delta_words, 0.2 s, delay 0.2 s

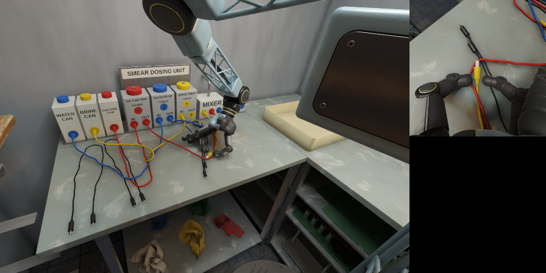R 59 520 636, -36 79 -50, -87 -9 48, 19, tips 0 -23 158, 30 125 157, 0 19 160, -30 119 162. Camera 1332, 4 56 83, 100 -7 0

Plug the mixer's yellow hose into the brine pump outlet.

R left 1 down 2 near 1 tipaway 4 tipright 4 close 1t500501502i500500500m500500500r500506494
